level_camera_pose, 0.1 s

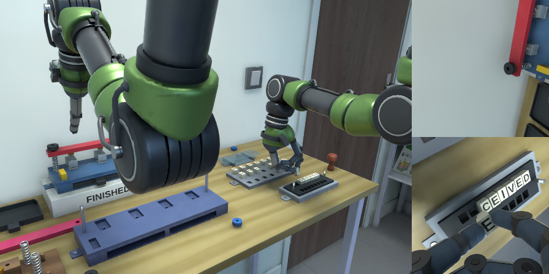R 258 398 852, 48 87 9, 84 -48 23, 0, tips 0 -4 144, 12 19 147, -12 -21 98. L -312 169 723, -48 55 68, 32 83 -45, 126, tips 0 75 145, 12 -74 147, -12 -74 147. Base. Camera 471, 1 34 94, 100 -2 0
R564599463548587509584452523000t500500500i500500500m500500500 L422542431452555568532583455126t500500500i500500500m500500500 B500500500

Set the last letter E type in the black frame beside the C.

R565603462551586500586450512000t500505498i500491497
